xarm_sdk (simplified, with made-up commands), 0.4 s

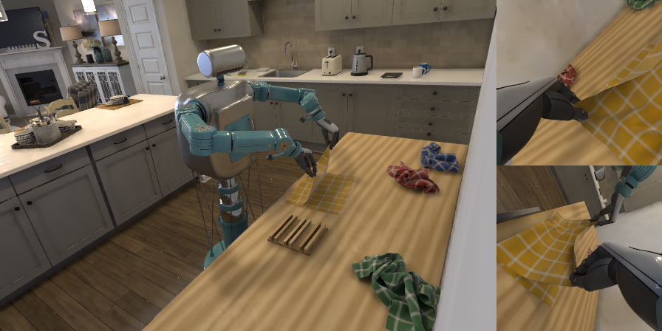R 555 -111 1021, 39 5 -92, -2 100 5, 0, tips 14 44 124, 22 48 125, 5 49 125. L 514 181 1020, -2 1 -100, -100 -3 2, 0, tips 15 -45 125, 20 -56 127, 3 -48 126. Base. Camera 1045 -1141 1616, -56 71 -43, 81 57 -11
right.set_servo_cartesian([555.4, -111.0, 1020.7, 176.9, 22.7, 179.8])
right.set_gripper_position(0)
right.move_thumb(13.6, 43.9, 124.2)
right.move_index(21.9, 48.3, 125.1)
right.move_middle(4.8, 48.6, 125.3)
left.set_servo_cartesian([514.1, 180.9, 1020.2, 179.0, 0.3, -88.4])
left.set_gripper_position(0)
left.move_thumb(15.1, -45.0, 125.1)
left.move_index(20.3, -55.8, 126.8)
left.move_middle(2.8, -48.0, 126.0)
base.move(0.0, 0.0, 0.0)

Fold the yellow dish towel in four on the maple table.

right.set_servo_cartesian([585.5, -107.1, 985.4, 177.2, 23.4, 179.9])
right.move_thumb(17.3, 61.7, 116.9)
right.move_index(19.7, 37.1, 120.2)
right.move_middle(5.0, 42.2, 121.8)
left.set_servo_cartesian([540.8, 184.8, 984.3, 178.3, 0.1, -88.4])
left.move_thumb(17.2, -65.9, 117.2)
left.move_index(19.6, -38.9, 120.1)
left.move_middle(4.4, -40.6, 122.1)
